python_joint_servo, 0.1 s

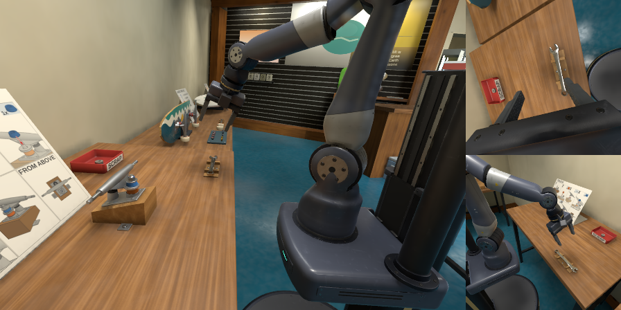R joints 35 3 105 0 47 54, 383 -225 178, 35 -24 -91, -94 -6 -34, 80. Torso joints 449. Base. Camera 319 515 323, -1 -95 -33, -100 -2 7
arm.servo_j([0.609, 0.048, 1.828, 0.001, 0.828, 0.943])
arm.gripper.move(0.080)
torso.move(0.449)
base.move(0.000, 0.000, 0.000)

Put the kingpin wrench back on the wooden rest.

finish()
